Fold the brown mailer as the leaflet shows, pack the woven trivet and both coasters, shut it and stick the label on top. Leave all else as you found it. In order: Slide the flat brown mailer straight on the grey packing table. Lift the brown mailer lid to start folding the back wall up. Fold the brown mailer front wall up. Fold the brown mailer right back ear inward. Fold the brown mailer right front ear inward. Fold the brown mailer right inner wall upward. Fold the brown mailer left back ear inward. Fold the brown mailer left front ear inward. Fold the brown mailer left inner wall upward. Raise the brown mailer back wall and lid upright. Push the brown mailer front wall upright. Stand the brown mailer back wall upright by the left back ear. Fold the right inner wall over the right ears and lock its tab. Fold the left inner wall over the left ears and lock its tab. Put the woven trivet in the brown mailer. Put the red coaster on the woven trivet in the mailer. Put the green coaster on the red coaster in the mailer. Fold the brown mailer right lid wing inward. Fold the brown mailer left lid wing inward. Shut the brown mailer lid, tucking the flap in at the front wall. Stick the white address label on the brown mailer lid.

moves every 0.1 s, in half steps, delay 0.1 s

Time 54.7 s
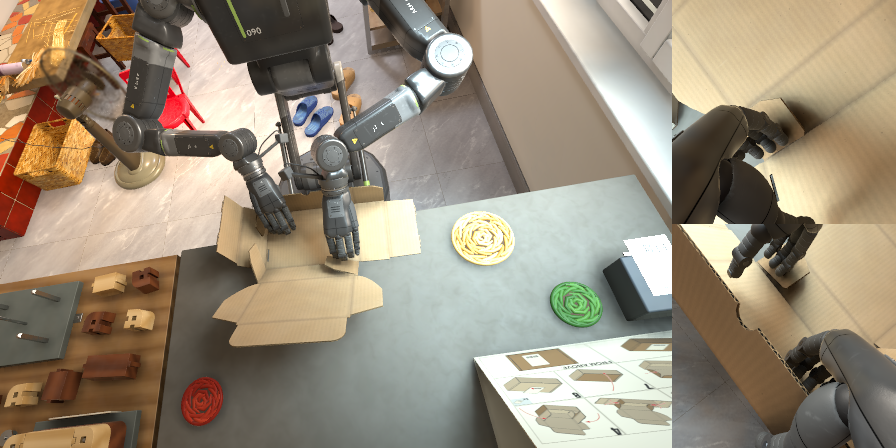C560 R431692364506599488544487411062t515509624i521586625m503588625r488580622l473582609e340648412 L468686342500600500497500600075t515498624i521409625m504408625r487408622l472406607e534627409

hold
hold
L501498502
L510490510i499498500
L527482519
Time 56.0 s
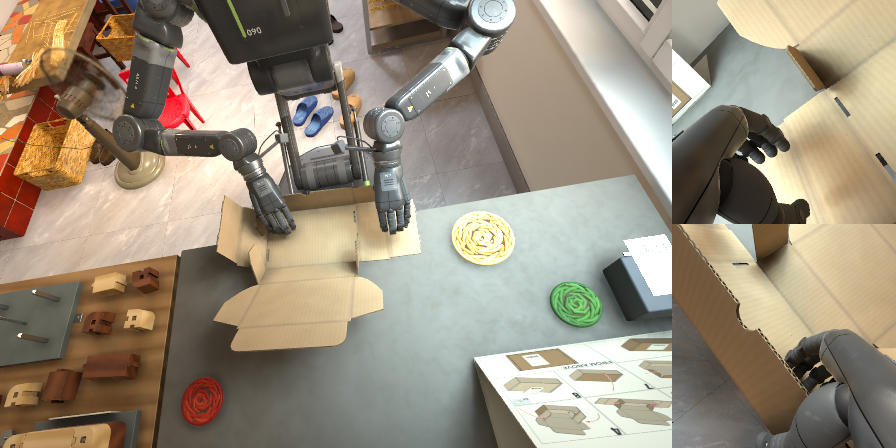C560 R431692364506599488544487411062t515509624i521586625m503588625r488580622l473582609e340648412 L500685358500600499497501600055t515486624i521417625m504416625r487416622l473416609e559621432

L498502573t501485499i500508500m500503500
L475500561t500501500i500502500
L451500535t500503500
L439498503
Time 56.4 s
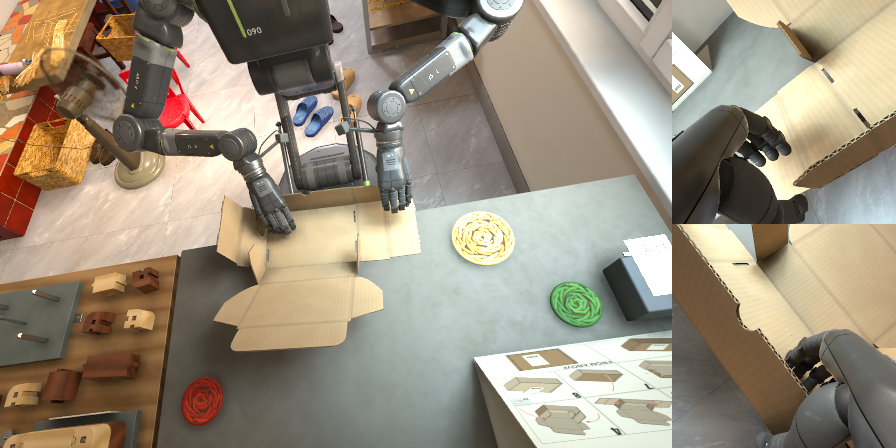C560 R431692364506599488544487411063t515509624i521586625m503588625r488580622l473582609e340648412 L497685370500600499497501600049t515484624i521421625m504419625r487419622l473417610e562621436

L447498464
L461498437t500501500
L462500430e457504442
L449498439
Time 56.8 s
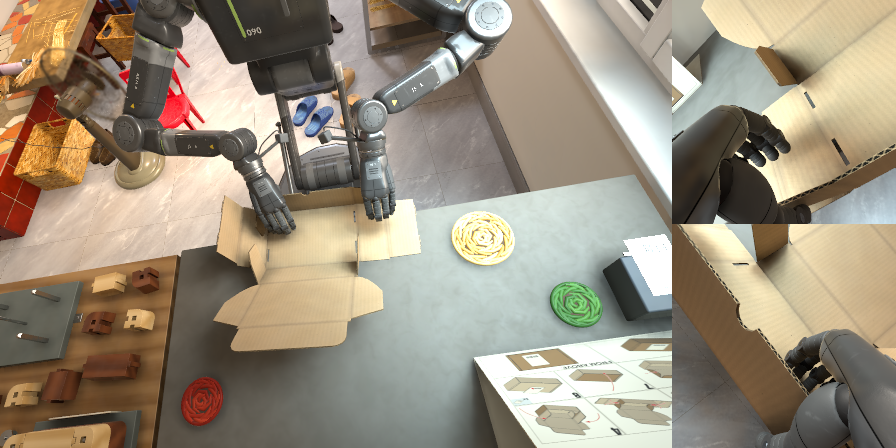C560 R431692364506599488544487411062t515509624i521585625m503588625r488580622l473582609e340648412 L489685362500600500497500600054t515488624i521420625m504419625r487419622l473417610e556624429

L437498462
L430498482t502498500
L436500500
L445500508500500500500
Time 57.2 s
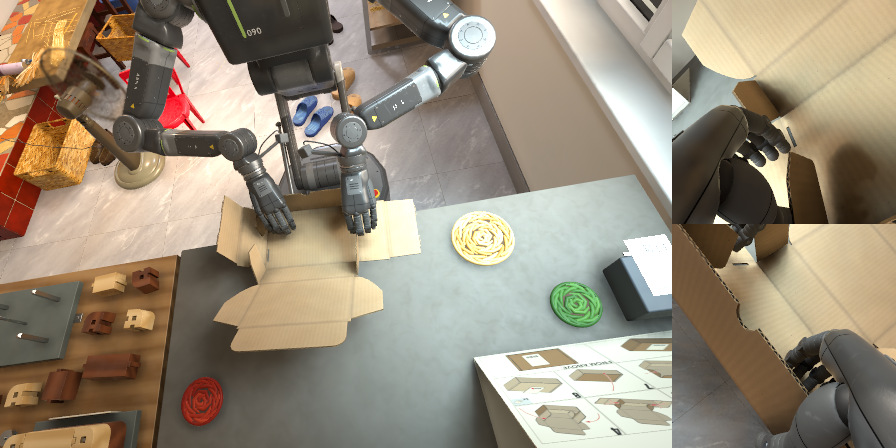C560 R431692364506599488544487411062t515509624i521585625m503588625r488580622l473582609e340648412 L475685355500600500497500600053t514487624i521420625m504419625r487419622l473417610e545627417

L454500512
L463498512t503500500
L477498508t502501500
L495498503
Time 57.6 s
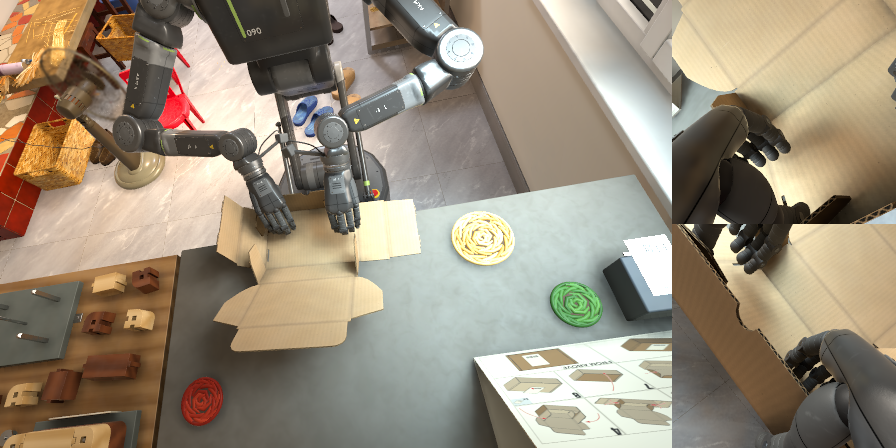C560 R431692364506599488544487411062t515509624i521585625m503588625r488580622l473582609e340648412 L468685357500600500498500600051t515486624i521420625m504419625r487419622l473417610e540629414

L518500499e513490506
L540500498t501502500
L571498499497500499500
L592498503493500500500
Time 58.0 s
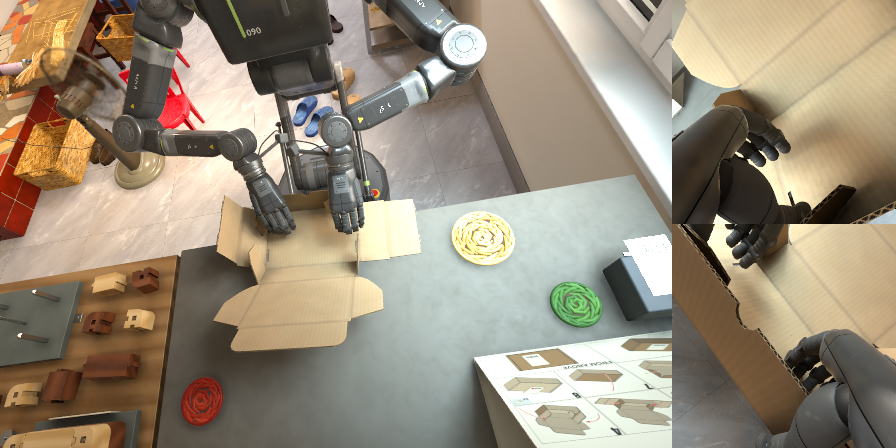C560 R431692364506599488544487411062t515509624i521585625m503588625r488580622l473582609e340648412 L474685357500600500498500600052t517487624i521420625m504419625r487419622l473417610e545627417

L590498516481500499500t499502500
L571498528468500500500t499500500
L554498538461500500500e554504578
L549496537461500500500
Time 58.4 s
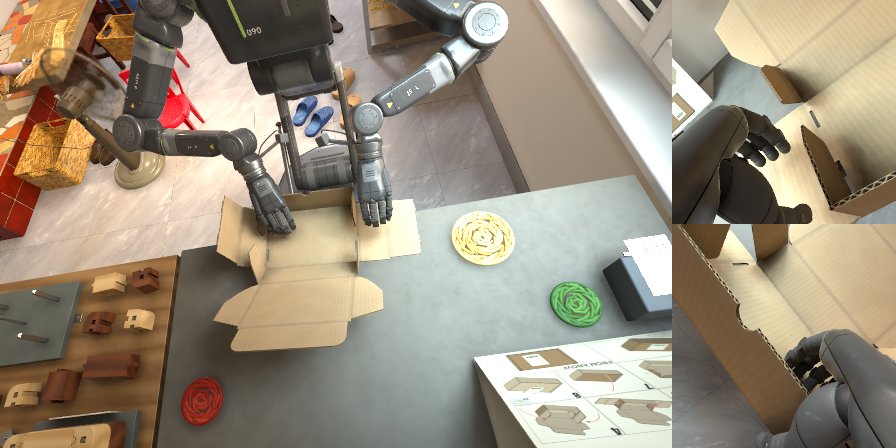C560 R431692364506599488544487411062t515509624i521585625m503588625r488580622l473582609e340648412 L490685361501598481498519598053t516488624i521420625m504419625r487419622l473417610e557627432

L547496538461500500500t499500500
L549498537461500500500
L547498538461500500500
L546498536460500498500
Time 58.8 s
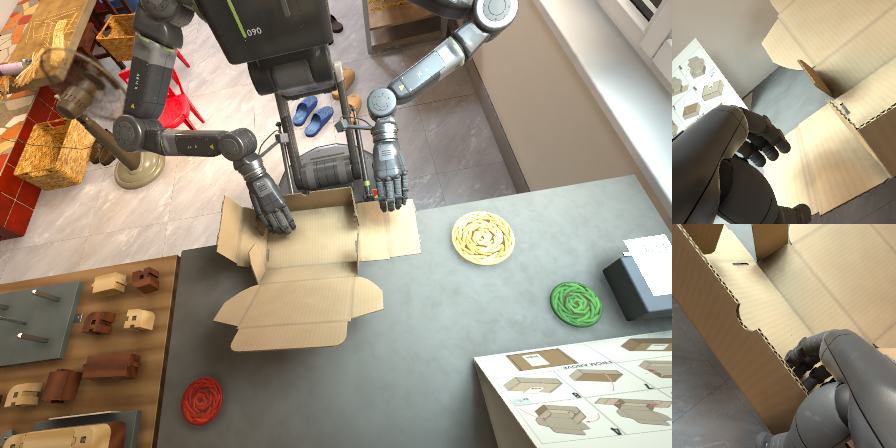C560 R431692364506599488544487411062t515509624i521585625m503588625r488580622l473582609e340649412 L500684367501589455498545589053t515488624i521420625m504419625r487419622l473417610e565627448

L545498534460500498500
L542500529462500499500
L535500524469500499500
L521498516479500500500
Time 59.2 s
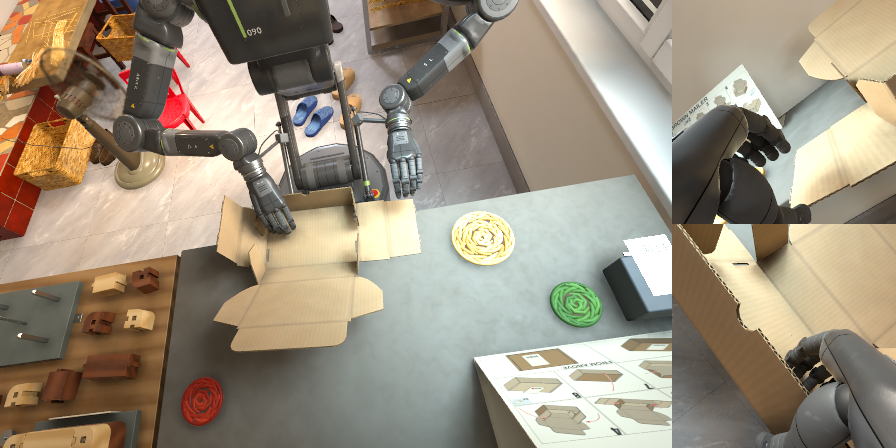C560 R431692364506599488544487411063t515509624i521585625m503588625r488580622l473582609e340648412 L508683373502575434498566575053t515488624i521420625m504419625r487419622l473417610e567627459

L511498507488500500500
hold
hold
hold
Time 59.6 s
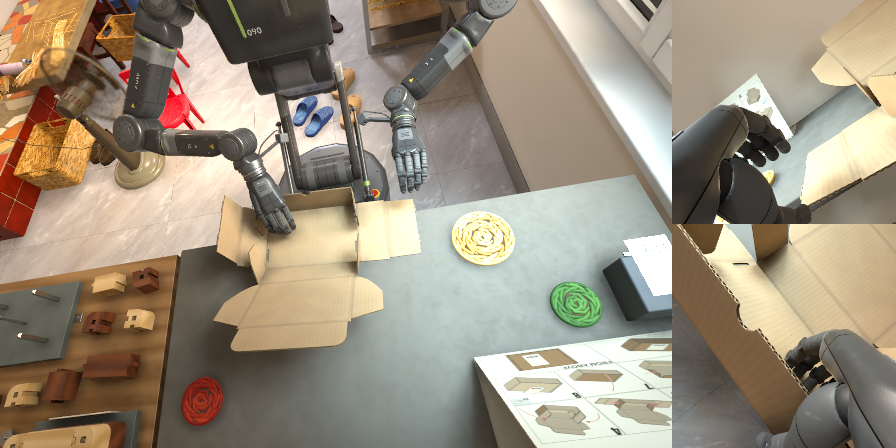C560 R431692364506599488544487411062t515509624i521585625m503588625r488580622l473582609e340648412 L510683374502572430498570572053t515488624i521420625m504419625r487419622l473417610e568627460

hold
hold
L498500497
hold
hold
L499498498
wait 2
L498510497496500500500
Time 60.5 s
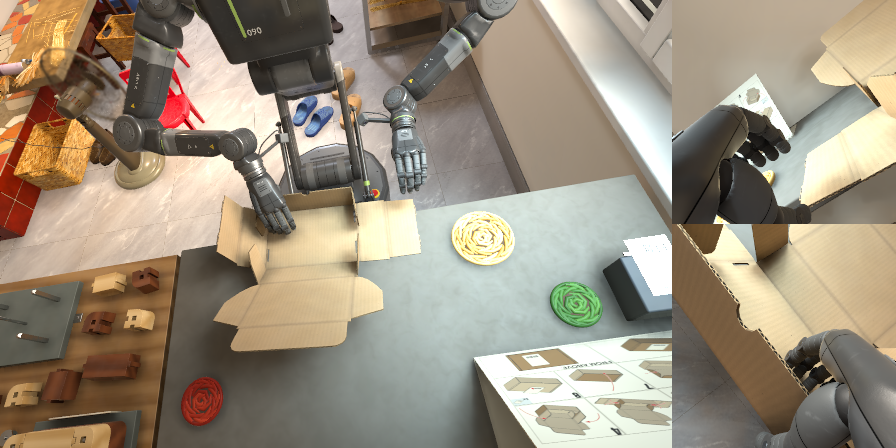C560 R431692364506599488544487411062t515509624i521585625m503588625r488580622l473582609e340648412 L510683374502572430498570572053t515488624i521420625m504419625r487419622l473417610e568627460

L495522496487500501500e489522488
L493536492478500499500
L490540487474500499500
L492536474478500499500
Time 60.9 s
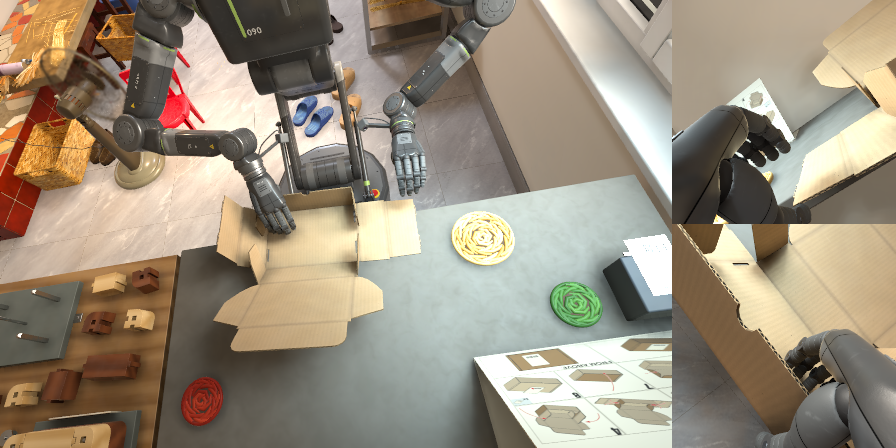C560 R431692364505599488544487411063t515509624i521585625m503588625r488580622l473582609e340648412 L509686373502566425498575566053t515488624i521420625m504419625r487419622l473417610e566631458

L495520459487500501500
L500496452493502500500
L498476457497504499500i500499500r500499500l500499500
L495446475497512499500
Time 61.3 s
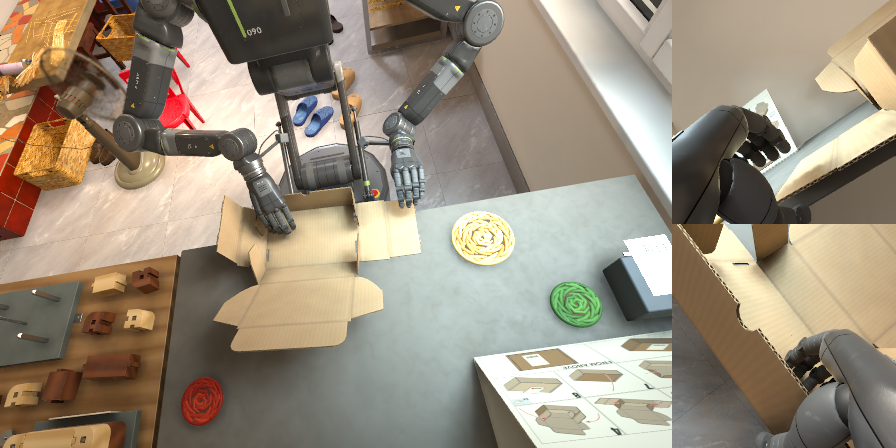C560 R431692364506599488544487411062t515509624i521585625m503588625r488580622l473582609e340648412 L508690365501557418499582557053t515488624i521420625m504419625r487419622l473417610e561638454

L490422490498522501500t500503500i500497500m500497500r500497500l500497500
L479410496502530499500
L467406494506534499500t500503500i500497500l500498500e531432510
R498510504508500502500 L453414490511532499500t500504500i500495500m500496500r500495500l500498500e523440500
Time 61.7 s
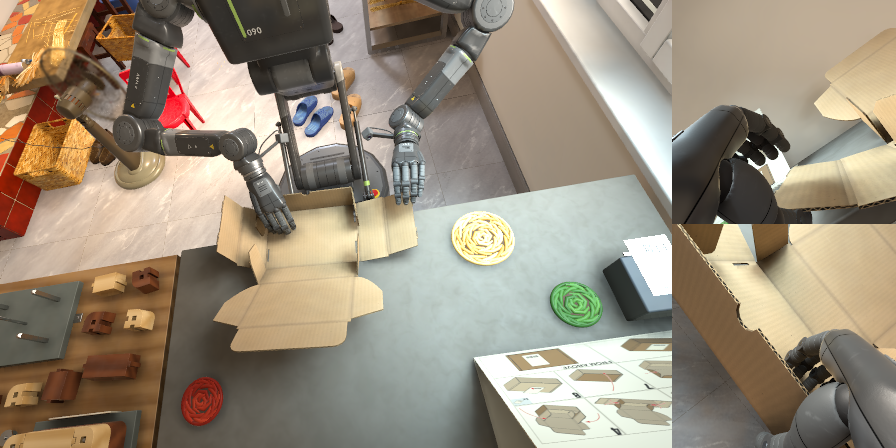C560 R431692364505599488544487411062t515509624i521585625m503588625r488580622l473582609e340648412 L505675362489557419508582556060t515492624i521417625m504416625r487416622l473414610e567627456

R498510504509498504500 L444422486517528497500i500497500m500497500r500497500l500497500
R497510502509498504500 L432434481524522493500t501507500i500493500m500492500r500492500l500495499
L424442479529516490500t501502500i500498500m500497500r500498500l500497499
L419456479532512488500t501506500i500494500m500494500r500494500l500494498
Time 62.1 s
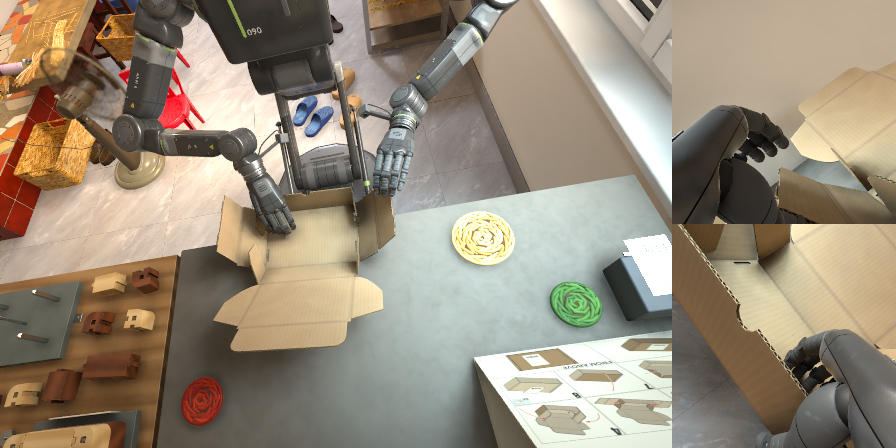C560 R431692364504599490545489411063t515509624i521586625m503588625r488580622l473582609e341648411 L493661360477567430521574564073t514499624i521411625m504411625r487410622l472410609e568619451

L423472482535508489500t501502500i500497500m500498500r500498500l500497499e478468418
L436486488529504490500t501504500i500496500m500496500r500496500l500496498e477468423
L454492492523502492500i500498500l500498499
L464500493517502493500t502501501
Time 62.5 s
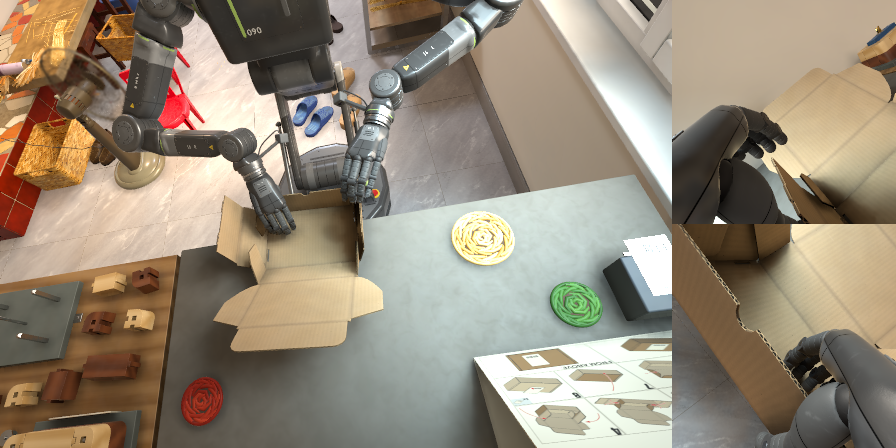C560 R431692364505599490545489411062t515509624i521585625m503588625r488580622l473582609e341648411 L479656357479582446530557576081t514503624i521407625m504407625r487407622l473406608e564613437

L467504491513502495500t503499501
L461510488515502494500
L455514486515502494500t503497500
L453520486515502494500
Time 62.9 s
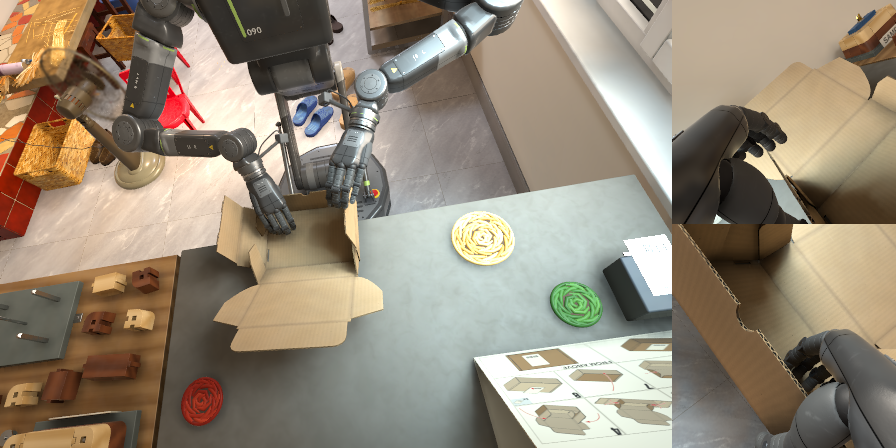C560 R431692364504599490545489411062t515509624i521585625m503588625r488580622l473582609e341648411 L472658356482588456533548581083t515505624i521406625m504406625r487406622l473407608e559612427

L455526486513500495500t502495501
L459534484511498496500t503494501
L466540485510498497500t504492501e464508461
L474540487510500497500t505492501e471508470
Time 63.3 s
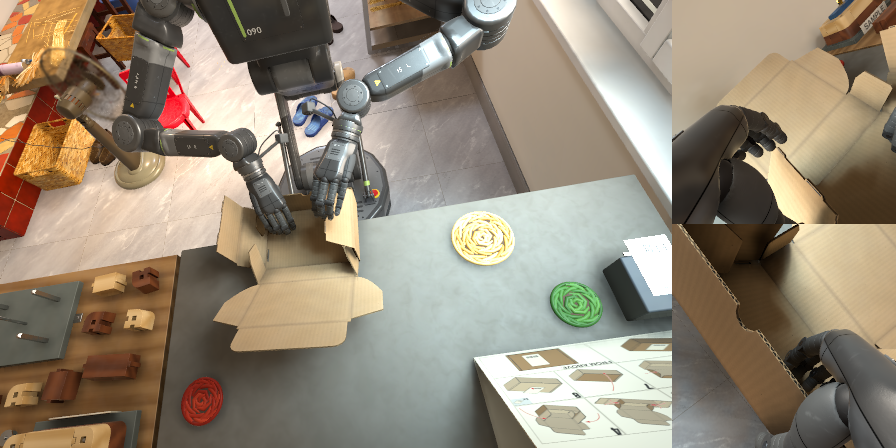C560 R431692364505599490545489411062t515509624i521585625m503588625r488580622l473582609e341648411 L464663353486592464535539585084t513505624i521406625m504406625r487406622l473407608e552613418

L482536489508500498500t505493501e475508477
L495512496t504495501e494504494
L510482501498498501500
L524454505
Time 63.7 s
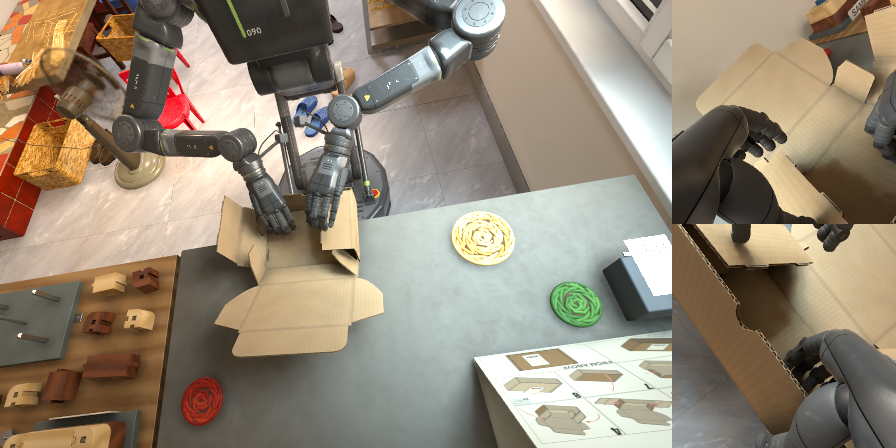C560 R431692364505599490545489411062t515509624i521585625m503588625r488580622l473582609e341648411 L462668352487594469536534587077t517498625i521406625m504406625r487406622l473406608e550612416

L529444511497498502500t500499500
L523450528502498499500t499501500
L515464547510496497500t499502500
L505480553513496495500t499503500e507470505
